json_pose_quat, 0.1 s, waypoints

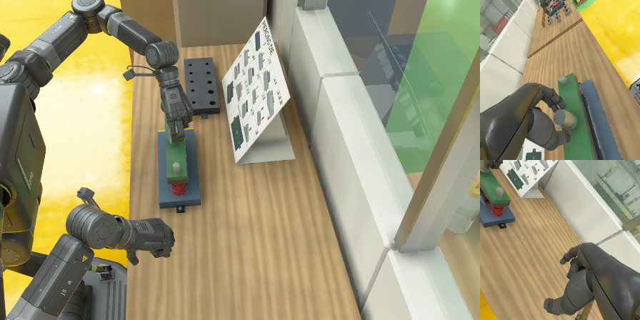R 371 -272 219, 0 0 -100, 91 42 0, 47, tips 15 4 124, 15 90 125, 6 43 74, -10 40 66, -21 39 60. L 429 160 163, 0 0 -100, -26 97 0, 37, tips 16 -20 124, 24 -73 126, 6 -72 125, -10 -41 61, -22 -39 55. Base. Camera 476 -871 1163, 10 67 -74, 99 -13 1
{"right": {"position": [0.371, -0.272, 0.219], "rotation": [0.001, 0.539, 0.842, 0.000], "gripper": 0.047, "thumb": [0.015, 0.004, 0.124], "index": [0.015, 0.090, 0.125], "middle": [0.006, 0.043, 0.074], "ring": [-0.010, 0.040, 0.066], "little": [-0.021, 0.039, 0.060]}, "left": {"position": [0.429, 0.160, 0.163], "rotation": [0.002, 0.132, -0.991, -0.002], "gripper": 0.037, "thumb": [0.016, -0.020, 0.124], "index": [0.024, -0.073, 0.126], "middle": [0.006, -0.072, 0.125], "ring": [-0.010, -0.041, 0.061], "little": [-0.022, -0.039, 0.055]}, "base": [0.000, 0.000, 0.000]}

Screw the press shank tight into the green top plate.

{"right": {"position": [0.371, -0.273, 0.219], "rotation": [-0.005, 0.540, 0.842, 0.002], "gripper": 0.049, "thumb": [0.015, 0.003, 0.124]}, "left": {"position": [0.429, 0.158, 0.163], "rotation": [0.001, 0.383, -0.924, -0.001], "thumb": [0.015, -0.021, 0.124], "middle": [0.007, -0.073, 0.125], "ring": [-0.010, -0.040, 0.066], "little": [-0.021, -0.039, 0.058]}}
